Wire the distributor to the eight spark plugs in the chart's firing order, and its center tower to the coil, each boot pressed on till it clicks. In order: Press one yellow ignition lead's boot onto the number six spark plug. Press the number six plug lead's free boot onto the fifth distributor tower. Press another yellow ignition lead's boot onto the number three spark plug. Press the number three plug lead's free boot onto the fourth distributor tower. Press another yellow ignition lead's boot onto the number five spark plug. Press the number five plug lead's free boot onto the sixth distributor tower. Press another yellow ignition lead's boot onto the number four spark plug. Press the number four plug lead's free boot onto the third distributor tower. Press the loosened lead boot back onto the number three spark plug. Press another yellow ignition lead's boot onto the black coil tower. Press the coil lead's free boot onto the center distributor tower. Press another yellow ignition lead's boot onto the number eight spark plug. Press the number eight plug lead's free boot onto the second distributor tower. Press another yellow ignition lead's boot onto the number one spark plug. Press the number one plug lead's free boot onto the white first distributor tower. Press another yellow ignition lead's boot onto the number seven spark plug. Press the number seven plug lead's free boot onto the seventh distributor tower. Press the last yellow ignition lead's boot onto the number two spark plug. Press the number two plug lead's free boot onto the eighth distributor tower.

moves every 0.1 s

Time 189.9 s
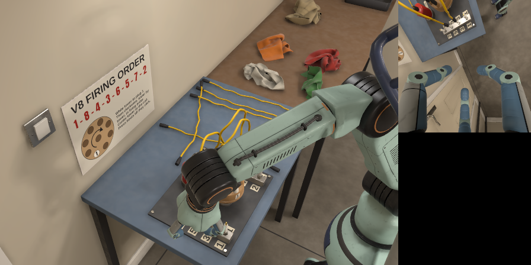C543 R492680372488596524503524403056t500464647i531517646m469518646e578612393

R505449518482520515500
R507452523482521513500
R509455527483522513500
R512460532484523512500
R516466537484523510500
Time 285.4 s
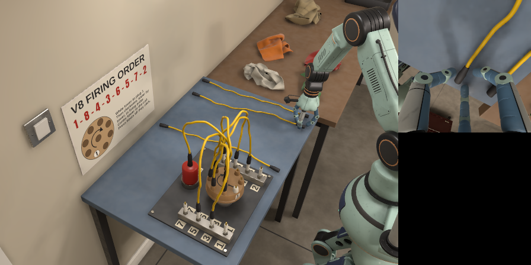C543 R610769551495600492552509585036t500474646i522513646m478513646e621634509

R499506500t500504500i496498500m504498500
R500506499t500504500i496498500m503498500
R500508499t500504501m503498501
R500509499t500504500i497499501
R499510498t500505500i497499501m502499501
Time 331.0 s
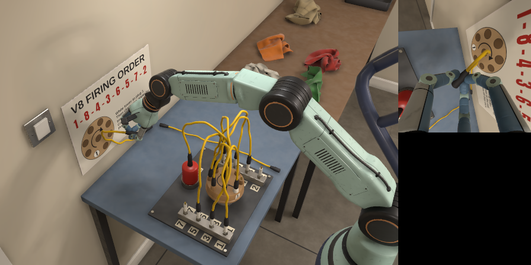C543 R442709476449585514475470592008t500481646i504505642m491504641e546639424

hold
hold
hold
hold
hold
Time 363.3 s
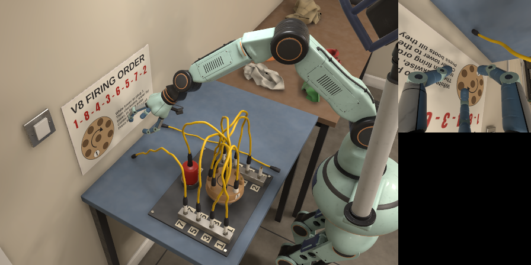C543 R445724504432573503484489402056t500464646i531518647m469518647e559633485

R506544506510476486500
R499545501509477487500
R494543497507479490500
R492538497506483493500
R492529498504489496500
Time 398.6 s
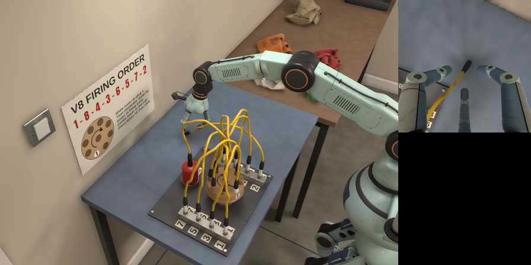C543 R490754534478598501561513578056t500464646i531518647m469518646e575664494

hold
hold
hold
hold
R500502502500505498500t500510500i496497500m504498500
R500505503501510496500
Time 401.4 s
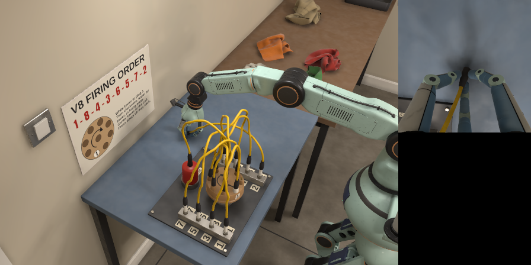C543 R488766535484599503582512556016t500484647i514508647m486508647e571679494

Rt500503500i499499500m505497500
Rt500505497i493496496m507496496
Rt500514492i481489488m518489488
Rt500523486i472484479m527484479
Rt500519489i477487484m520487485
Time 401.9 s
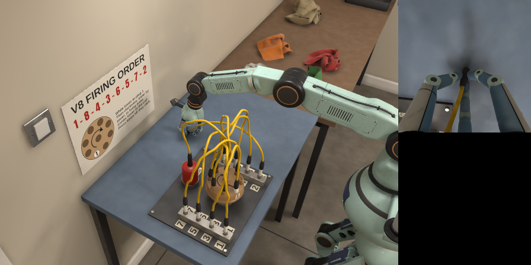C543 R488766535484599503582512556010t500487646i512507646m490507646e571679494

Rt500518490i478487485m519487487
Rm518487487
hold
hold
R500495500
R500488500500499500500
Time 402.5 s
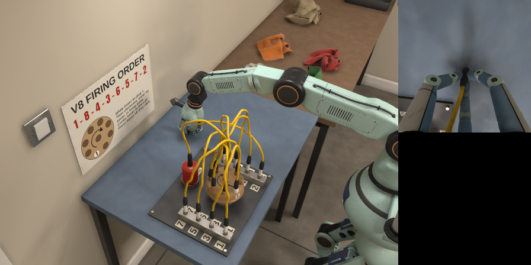C543 R488764535484599503582512556010t500487646i512507646m491507646e571679494

R501478499502496500500
R503470498504493499500
R506460497507488499500i478486484m517486487
R510455495509483498500
R515452492512478497500t500519489i477485483m519485486
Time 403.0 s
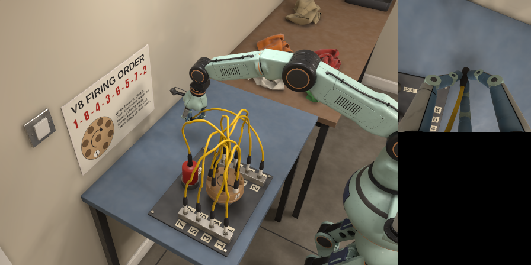C543 R491745534484598512567502574010t500487646i512507646m490507646e574661490

R519453490513475496500t500521487i474484480m521484483
R522453488513473496500t500519489i477485483m518485486
R524455487513473495500t500521487i475484480m521484483
R525455486513473495500t500523485i472482477m524482480
R526456485513473496500t500524485i471481476m525481479
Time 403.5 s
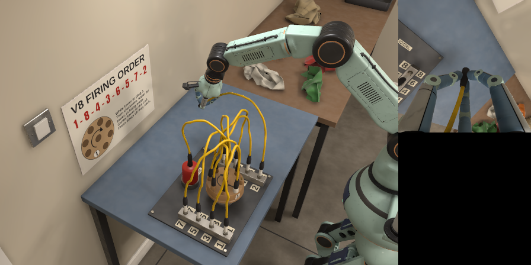C543 R504719527481594528521476595010t500487646i512507646m491507645e588632480

R528457484513473496500
R529459483513474495500t501522487i474483479m522483482
R530460482513474495500t501523486i473482477m523482481
R530461480513474496500t501524485i471481475m524481479
R531463479512475496500
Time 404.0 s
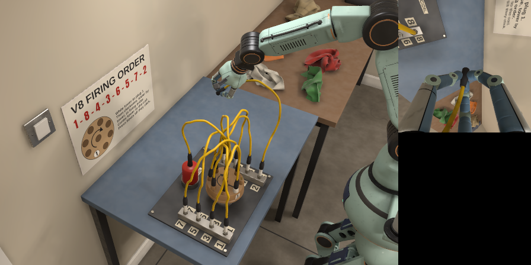C543 R520697517470587539472453584010t500487646i511507646m490507645e611611468

R532465477512475496500
R533468474513475496500
R534471472513475497500
R534474468513474497500
R533478465513474496500
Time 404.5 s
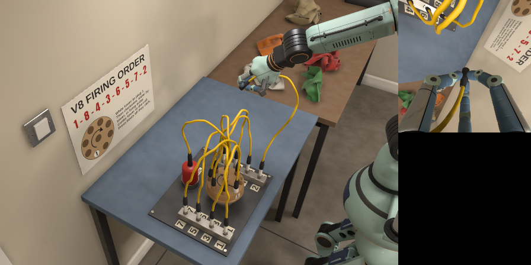C543 R538680501455579542435439546009t500487646i511507646m491507645e641600457

R530484462512473496500
R527491460511473496500
R524498458511473496500
R521504457511473495500t501524485i472480475m523480480
R515510455511472494500
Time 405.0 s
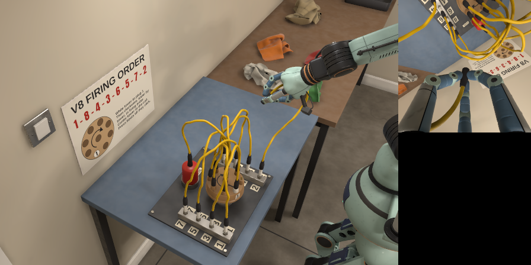C543 R551678478442574533420441492009t500487646i511507646m490506645e667601455

R510515456510472493500
R506520457510472491500
R503524457510472490500
R498529458510473489500
R494532461510475489500
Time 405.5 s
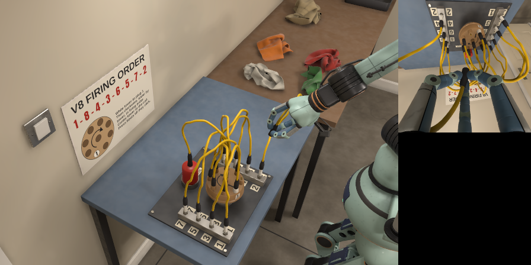C543 R553689457442579519427459446009t500487646i511507646m490506645e665601460

R490537466510476488500
R486540472511477487500
R481541481510481488500
R478542491509485489500
R476539501507489491500t501524485m522480481
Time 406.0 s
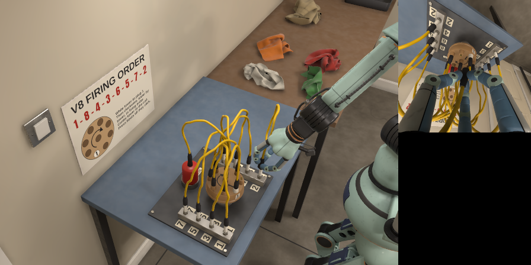C543 R543713444456589515450490414009t500487646i511507646m490506645e637601455

R477534508505493494500
R480528512503496496500
R483521513
R487515511
R491510508i471483476m527484477
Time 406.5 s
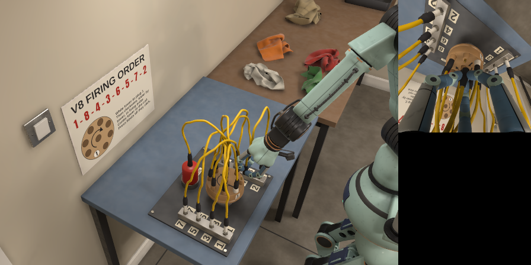C543 R534726450460590516454496411009t500487646i511507646m490506645e618606452

R494507506t500519489i477486483m522487484
R496505504t500517490i479488485m519488486
R498502501501500500500t500517491
hold
R500500500
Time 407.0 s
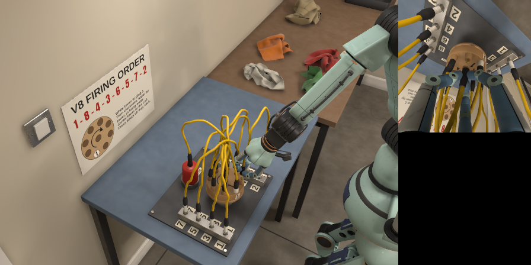C543 R533727451460590517454496411010t500487646i512507646m491507645e615607452

hold
hold
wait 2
R501502500499500499500
R502505501499500498500
R503506501499500498500
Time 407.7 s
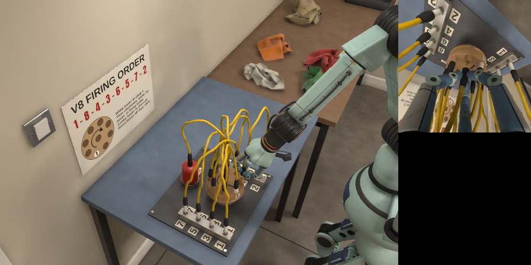C543 R533729451462591516454496411010t500487646i512507646m491507645e615608453

R503506501499500498500
R501506500
R499505500
R497504500
R497503501
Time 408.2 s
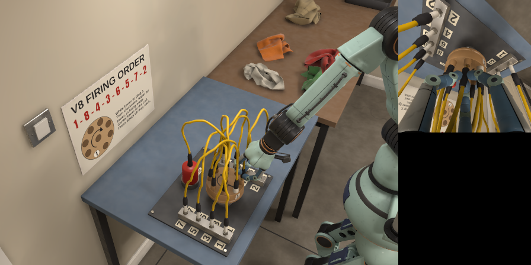C543 R533732451463592515454496411010t500487646i512507646m491507645e612609453

R497503501
R498503500
R499503500
R500504500
R501506500
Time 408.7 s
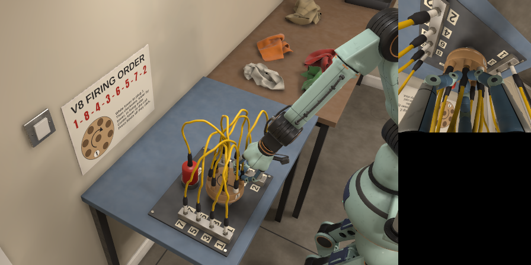C543 R533733451463592515454496411010t500487646i512507646m491507645e611610452

R501508500t500520489i475485482m522486484
R501510500t500522487i473484480m524484481
R501512500t500524485i471482477m527483478
hold
hold
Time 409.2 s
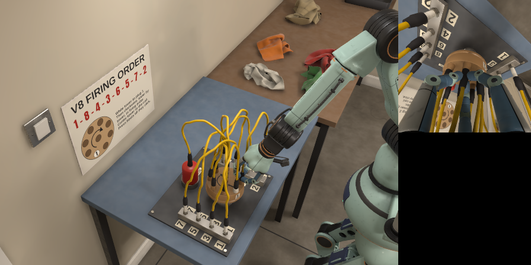C543 R533735451462591515454496411009t500488645i511508646m490507645e609610452

R500505501
R500503501
hold
hold
R500500500
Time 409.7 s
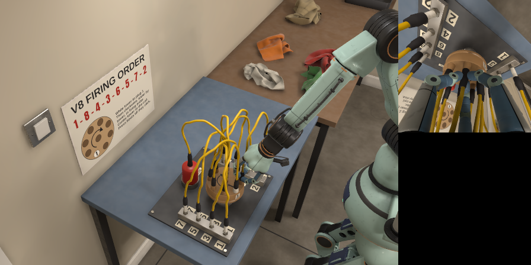C543 R533735451463592515454496411009t500488645i511508646m491508645e609610452

R500498500
R500498500
Rt500520488i474484480m523484482
Rt500522487i472483478m525483480
R501498500t500523485i471482475m526482478
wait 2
R501500500t500512494i484490490m514490491
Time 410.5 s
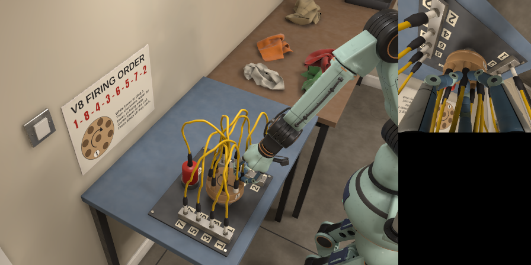C543 R533735451463592515454496411009t500487646i511508646m491508645e609610452

R501501500t500500501i499500500m501500500
Rt500498500i502501500m498501500
Rt500496500i504502500m497502500
Rt500489499i510505499m491504499
Rt500477500i520511500m479511500
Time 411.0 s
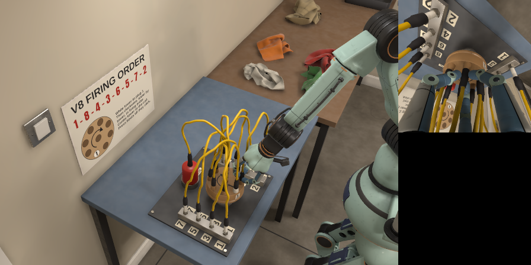C543 R533735451463592515454496411019t500482646i515510646m487510645e609610452

R500499500t500482500i517509500m481509501
R501497500i511506500m487506501
R503494498t500497500i504501500
R506490496
R510483494
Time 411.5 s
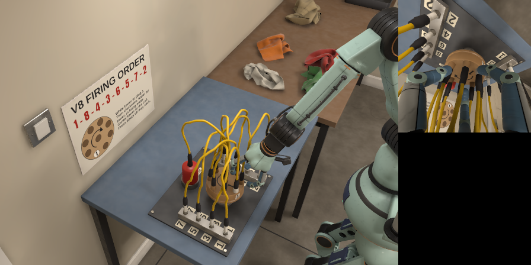C543 R534732451463592515454496411056t500464646i531518646m469518646e612609452

R514476492
R518469489
R520465487m499500501
R522466486
R524469484
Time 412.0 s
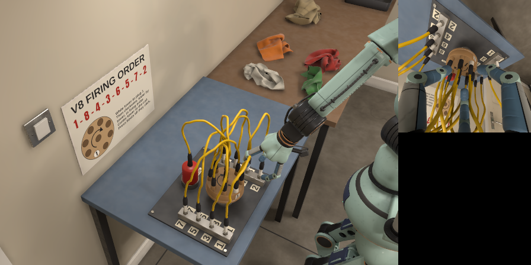C543 R544716444463591515454496411057t500464646i532518647m468518647e631602454

R527474482
R531480480
R533486477m501500499
R534491476
R531494477
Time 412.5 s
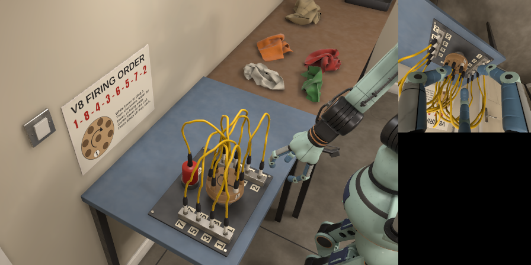C543 R561705433462591516454496411056t500464646i532518647m469518647e647600458

R526496481
R519498486
R512499491
R506500496
hold
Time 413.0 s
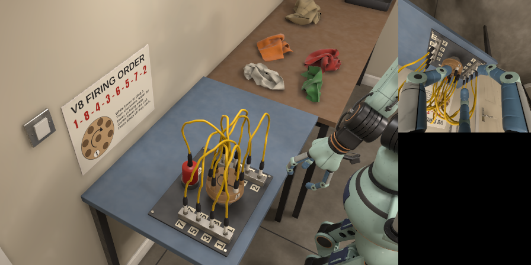C543 R570704426463591515454496411056t500464646i532518647m469518646e651600462

R500500499
hold
hold
hold
hold
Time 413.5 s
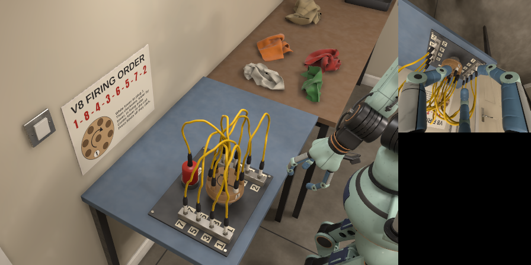C543 R570704426463592515454496411056t500464646i532518647m469518646e650600461

hold
hold
hold
hold
hold
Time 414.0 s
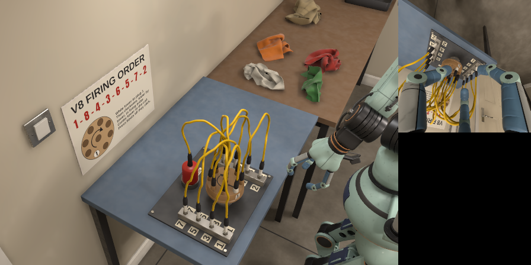C543 R570704426463592515454496411056t500464646i532518647m469518646e650600461

done
